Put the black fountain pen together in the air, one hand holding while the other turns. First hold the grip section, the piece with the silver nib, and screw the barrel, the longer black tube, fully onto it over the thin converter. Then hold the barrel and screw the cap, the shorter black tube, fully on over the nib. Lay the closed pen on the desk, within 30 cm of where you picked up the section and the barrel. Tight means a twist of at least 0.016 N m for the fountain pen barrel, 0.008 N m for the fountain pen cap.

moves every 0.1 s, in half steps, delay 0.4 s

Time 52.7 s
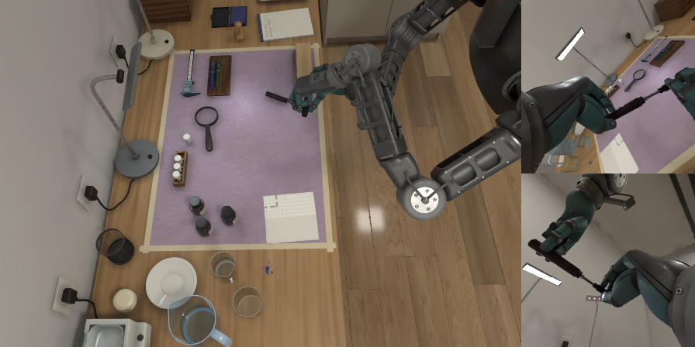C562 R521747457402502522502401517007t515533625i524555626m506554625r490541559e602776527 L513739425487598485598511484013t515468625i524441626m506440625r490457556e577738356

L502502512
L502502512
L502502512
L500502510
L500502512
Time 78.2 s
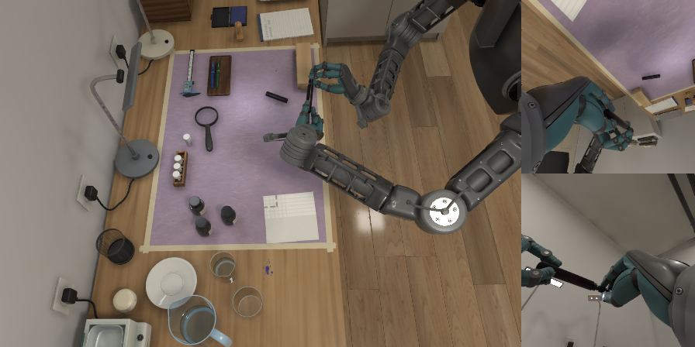C562 R520748458402501518503402521008t515534624i523554626m507558624r490543556e602776528 L515747430512501599472404504014t515469624i524440626m506440625r490460566e583729342

L498500500t500493499r500500498
L494500501500504500500r500500497
L490500502500508500500i499503499m500501499
L488500502500510500500t501496499m500502499r500500497
L488500502502510508500r500499498
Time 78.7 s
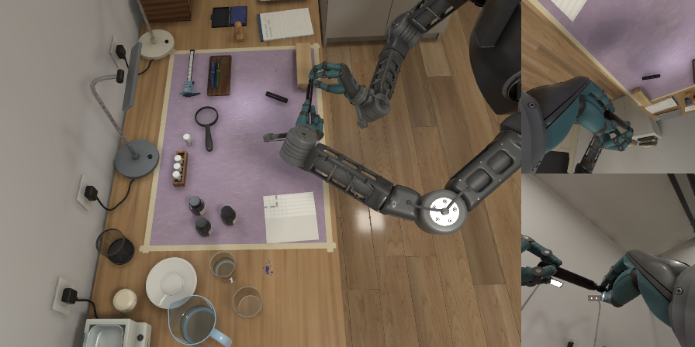C562 R520748458402501518503402521007t515534624i523554626m507558624r490543556e602776528 L515747430512501599472404504013t515470624i524442625m506443625r490460566e583729342

L492500502509506545500e515502481
L498500500517502586500
Rt505514496 L504500497521500610500
L504500499523500616500
L500498500525500617500
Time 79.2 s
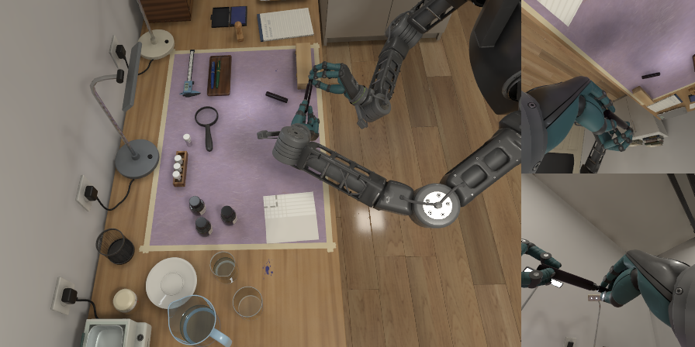C562 R520748458402501518503402521008t515534624i523554626m507558624r490543556e602776528 L513747431519500598483401504012t515469624i524442625m506443625r490459561e581729344

L500498500524500615500e568556474
L502500500521500608500
L500500500519500600500
L498500502520500594500
L498502500520500592500e541622584
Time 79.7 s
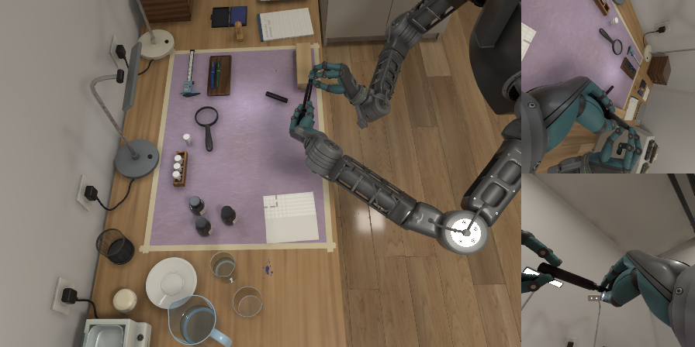C562 R520748458402501518503402521008t516534624i523555626m507558624r490543556e602776528 L513747430520500598572433486012t515469625i524442625m506443625r490459561e599740332

L500502500520500592500
L500504500521500596500
L500502500521500600500
L498502500521502606500
L498500500522502612500e442510611
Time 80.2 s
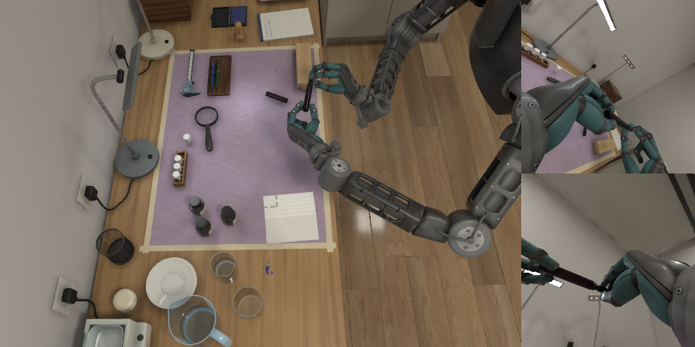C562 R520748458402501518503402521008t516534624i523555626m507558624r490543556e602776528 L513747430520501598597511480012t515469625i524442625m506443625r490459561e610765346

L498500502523502616500
L500500502523500618500
L500498502523502618500
L500498502521502618500m500501500r500500499
L498496500515502587500t500498500i500501500
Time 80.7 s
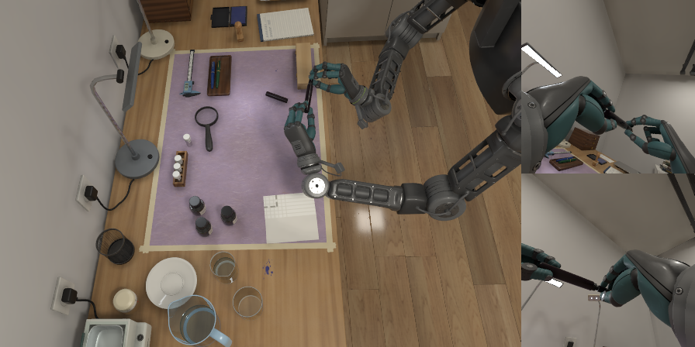C562 R520748458402501518503402521008t516534624i523554626m507558624r490543556e602776528 L513747430519501598548587490012t515469625i524441625m506443625r490459561e601774376

L500496498506502542500t500501500i500499500m500499500r500500501
L502502500500502510500t500503500i500497500m500497500r500500501
Lt500505500i500496500m500495500
Lt500505500i500492500m500491500r500500501
Lt500502500m500493500r500501503
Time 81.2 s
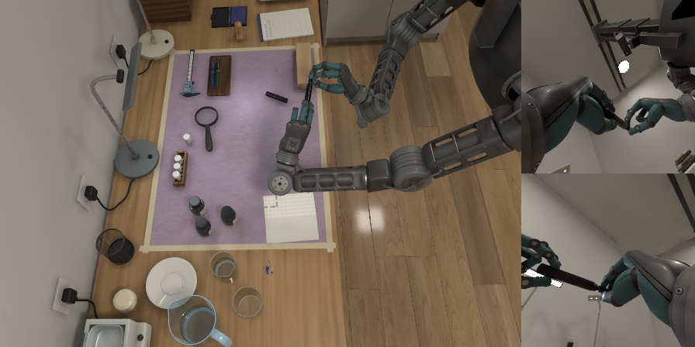C562 R520748458402501518503402521008t515534624i523554626m507558624r490543556e602776528 L513747430519500598472596506013t515470625i524441626m506442625r490459561e580757386

Lt500499500i500497500r500501503
L500500498498500498500t500500499i500499500m500498501r500501503
L500500498492500469500t500504500i500495500m500495501r500500502e531532484
L498500498484498426500t500505500m500495500
L502504498479498392500
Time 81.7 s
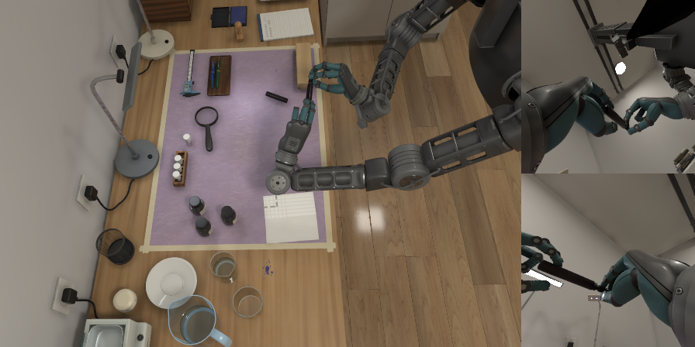C562 R520748458402501518503402521008t515534624i523554626m507558624r490543556e602776528 L513747431520500598472596505026t515474625i524433626m506433625r490460564e580757386

L504502497479498382500e612582446
L501500496479498382500
L499498496477498382500
L500498498478496386500
L500498500481496392500e543468375
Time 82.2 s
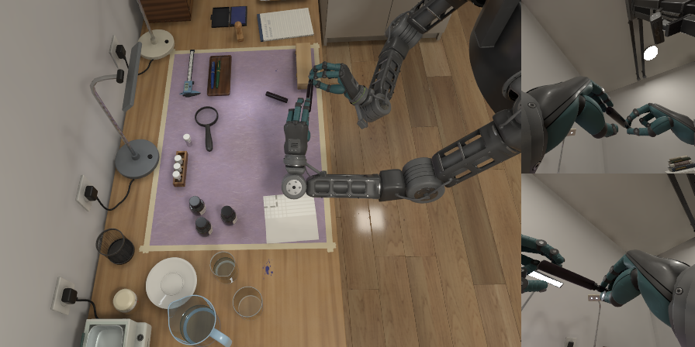C562 R520748458402501518503402521008t515534624i523554626m507558624r490543556e602776528 L513747430520501598542590490035t515478624i524428626m506428625r490460566e597771378

L500498500482498398500
L500496498481498404500
L500498500482498406500
L500500500482498406500
L500500500482500406500
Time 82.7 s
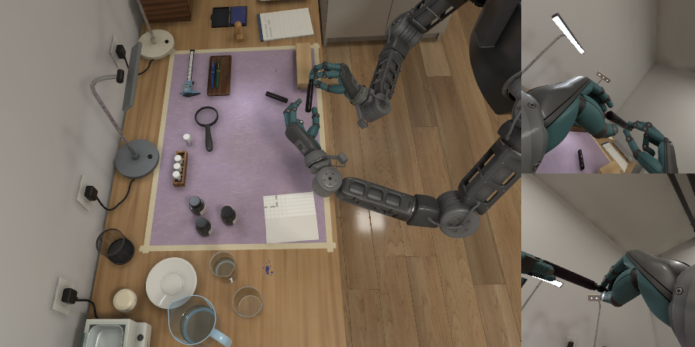C562 R520748458402501517503402521008t515534624i523554626m507558624r490543556e602776528 L513747431520501598597516480036t515478624i524428626m506428625r490460566e611769351

L498498498481500402500
L498500498479498394500
L498500498476498387500
L498500500475498383500e423442535
L498498502475500383500
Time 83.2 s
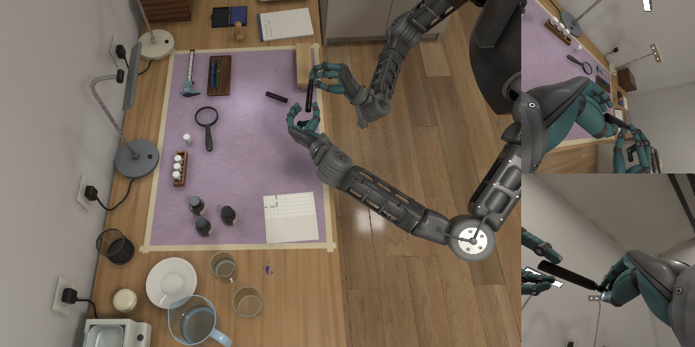C562 R520748458402501518503402521008t515534624i523554626m507558624r490543556e602776528 L513747430520500598581444483036t515478624i524428626m506428625r490460566e602744333

L498500502477500382500
L500500502481500404500
L503498504489500445500
hold
hold
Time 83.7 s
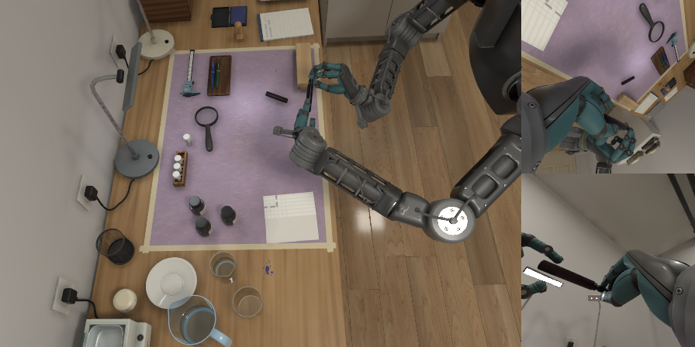C562 R520748458402501518503402521008t515534624i523554626m507558624r490543556e602776528 L513747430519501598496400501036t515478624i524428626m506428625r490460566e584730342

hold
hold
hold
L509502502498494500500
L517500505496488501500t500494500i500506500m500505500
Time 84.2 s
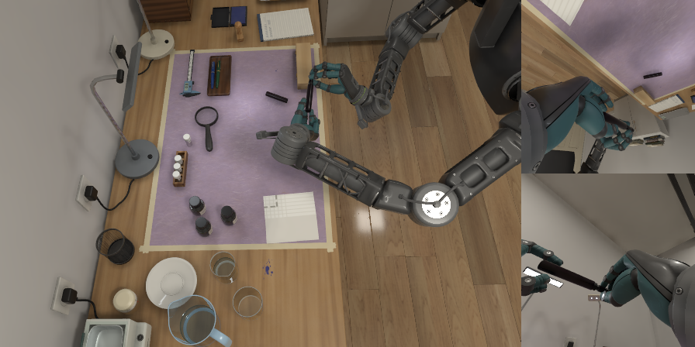C562 R520748458402501518503402521008t515534624i523554626m507558624r490543556e602776528 L513747430519501598472404506036t515478624i524428626m506428625r490460566e580729346

L517500503498490500500
Lt500494500i500507500m500505500
Lt500498500i499502500m500501500
Lt500496499i499503499m500502499r500500498
Lt500498500m500501500r500500499
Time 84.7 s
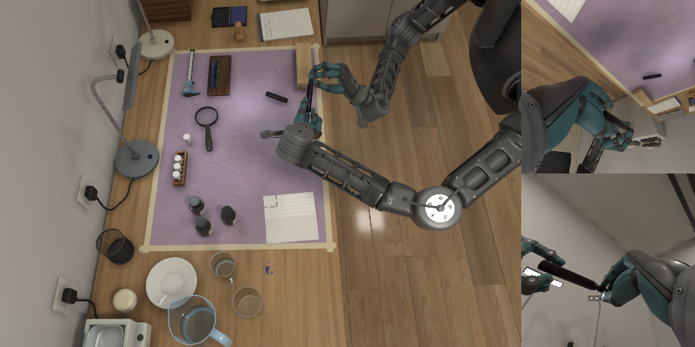C562 R520748458402501518503402521008t515534624i523554626m507558624r490543556e602776528 L516747431514502599472404506028t515474625i524432626m506432625r490460566e582729343

Lt500497499i500503499m500502499r500500498
Rt505514495i499491497m499497499 Lt500497500i500504500m500504500r500500501
Lt500496500
Li500503501m500503501
Lt500502500i500504500m500504500
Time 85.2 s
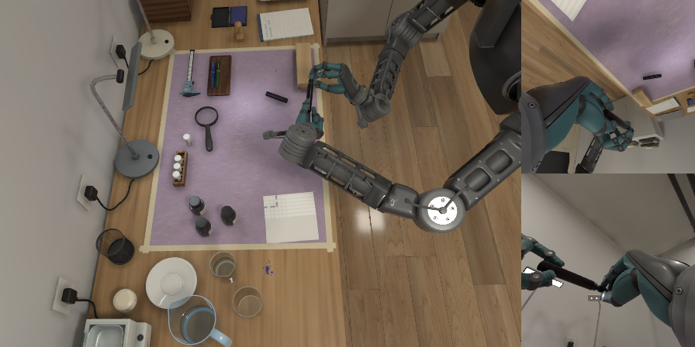C562 R520748458402501518503402521008t515534624i524554626m507558624r490543556e602776528 L516747431514502599472404506019t515470624i523437625m506435625r490460564e583729343

Li500499500m500504500
Lm500505500
Lm500504500
Lm500505500
Lt500498500i500501500m500500499
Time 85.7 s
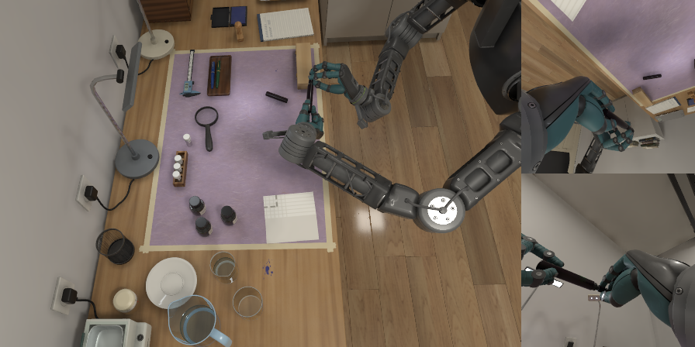C562 R520748458402501518503402521008t516534624i525554626m506559624r490543556e602776528 L516747431514502599472404506015t515470624i523441625m506440625r490460566e583729343

L500500500502500508500t500494499i500503499m500500499r500500498
L500500500507500546500r500500497e526500468
L500500500511500588500m500502500
L502500500515502611500t500497499m500503499r500500497
L502500500517502617500r500499498
